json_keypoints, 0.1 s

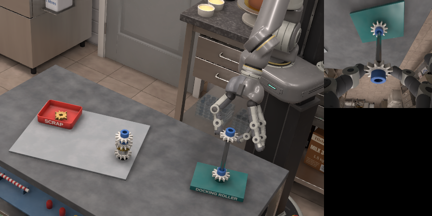R 515 224 207, 43 18 -88, -38 93 0, 46, tips 0 -36 175, 30 95 176, 0 34 178, -30 102 174. Camera 1533 1015 1154, -56 -60 -57, -78 62 10
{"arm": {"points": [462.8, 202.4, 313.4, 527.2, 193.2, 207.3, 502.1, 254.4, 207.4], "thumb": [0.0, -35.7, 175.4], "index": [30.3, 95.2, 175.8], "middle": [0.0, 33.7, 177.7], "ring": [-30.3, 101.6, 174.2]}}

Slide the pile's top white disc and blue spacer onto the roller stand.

{"arm": {"points": [462.7, 202.5, 308.3, 524.4, 200.3, 202.2, 505.0, 247.7, 202.3], "thumb": [0.0, -20.8, 171.7], "middle": [0.0, 11.4, 171.6], "ring": [-30.3, 108.1, 169.6]}}
